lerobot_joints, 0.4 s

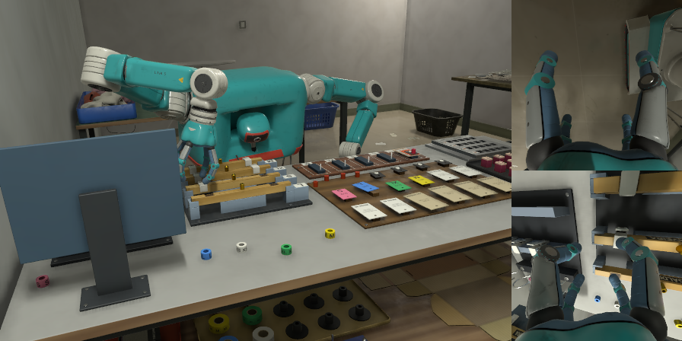R joints 116 75 -101 101 105 -95 10, 468 -365 916, -6 -26 -96, 82 53 -19, 60, tips 0 -37 123, 44 0 127, 0 37 123, -37 0 123. L joints -6 84 -51 134 -147 55 8, 147 398 545, -1 0 -100, 55 -83 0, 126, tips 0 73 123, 73 0 123, 0 -73 123, -73 0 123. Torso joints 284. Base. Camera 1358 -677 1241, -83 45 -33, 49 87 -4
{"right_j1.pos": 115.7, "right_j2.pos": 75.0, "right_j3.pos": -100.9, "right_j4.pos": 101.2, "right_j5.pos": 104.8, "right_j6.pos": -94.6, "right_j7.pos": 10.3, "right_grip.pos": 48, "right_thumb_x.pos": 0.0, "right_thumb_y.pos": -36.8, "right_thumb_z.pos": 123.3, "right_index_x.pos": 44.4, "right_index_y.pos": 0.0, "right_index_z.pos": 126.9, "right_middle_x.pos": 0.0, "right_middle_y.pos": 37.0, "right_middle_z.pos": 123.0, "right_ring_x.pos": -36.8, "right_ring_y.pos": 0.0, "right_ring_z.pos": 123.1, "left_j1.pos": -6.4, "left_j2.pos": 84.0, "left_j3.pos": -51.3, "left_j4.pos": 134.1, "left_j5.pos": -147.5, "left_j6.pos": 55.0, "left_j7.pos": 7.6, "left_grip.pos": 100, "left_thumb_x.pos": 0.0, "left_thumb_y.pos": 72.7, "left_thumb_z.pos": 123.1, "left_index_x.pos": 72.8, "left_index_y.pos": 0.0, "left_index_z.pos": 123.1, "left_middle_x.pos": 0.0, "left_middle_y.pos": -72.8, "left_middle_z.pos": 123.1, "left_ring_x.pos": -72.8, "left_ring_y.pos": 0.0, "left_ring_z.pos": 123.1, "t1.pos": 284.4, "forward.pos": 0.0, "left.pos": 0.0, "turn_left.pos": 0.0}

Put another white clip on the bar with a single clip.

{"right_j1.pos": 117.2, "right_j2.pos": 83.1, "right_j3.pos": -103.9, "right_j4.pos": 99.6, "right_j5.pos": 97.4, "right_j6.pos": -99.5, "right_j7.pos": 0.0, "right_grip.pos": 48, "right_thumb_x.pos": 0.0, "right_thumb_y.pos": -37.0, "right_thumb_z.pos": 123.3, "right_index_x.pos": 37.2, "right_index_y.pos": 0.0, "right_index_z.pos": 123.7, "right_middle_x.pos": 0.0, "right_middle_y.pos": 36.9, "right_middle_z.pos": 123.0, "right_ring_x.pos": -36.3, "right_ring_y.pos": 0.0, "right_ring_z.pos": 123.0, "left_j1.pos": -6.5, "left_j2.pos": 84.0, "left_j3.pos": -51.3, "left_j4.pos": 134.0, "left_j5.pos": -147.5, "left_j6.pos": 55.0, "left_j7.pos": 7.6, "left_grip.pos": 100, "left_thumb_x.pos": 0.0, "left_thumb_y.pos": 72.7, "left_thumb_z.pos": 123.1, "left_index_x.pos": 72.8, "left_index_y.pos": 0.0, "left_index_z.pos": 123.1, "left_middle_x.pos": 0.0, "left_middle_y.pos": -72.8, "left_middle_z.pos": 123.1, "left_ring_x.pos": -72.8, "left_ring_y.pos": 0.0, "left_ring_z.pos": 123.1, "t1.pos": 284.4, "forward.pos": -0.1, "left.pos": 0.0, "turn_left.pos": 0.0}
